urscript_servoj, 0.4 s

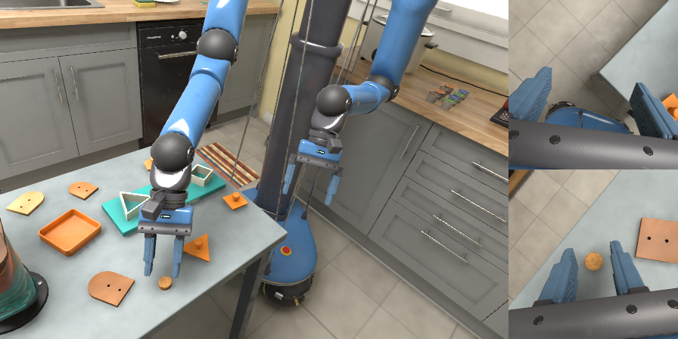R joints -14 32 47 9 -46 164, 704 -38 57, 50 24 -83, 43 -90 0, 40. L joints -19 -19 122 -13 -80 -150, 404 160 115, 45 8 -89, 20 -98 1, 94. Torso joints 727. Camera 1006 183 610, -76 -21 -61, -38 91 16
servoj([-0.2378, 0.5541, 0.8171, 0.1627, -0.7962, 2.8579]) # right
rq_move(145) # right
servoj([-0.3245, -0.3276, 2.1328, -0.2289, -1.3901, -2.6219]) # left
rq_move(0) # left
set_torso([0.727])

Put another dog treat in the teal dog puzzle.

servoj([-0.2453, 0.6112, 0.6548, 0.1865, -0.6916, 2.8256]) # right
servoj([-0.3199, -0.3291, 2.1325, -0.2331, -1.3903, -2.6223]) # left
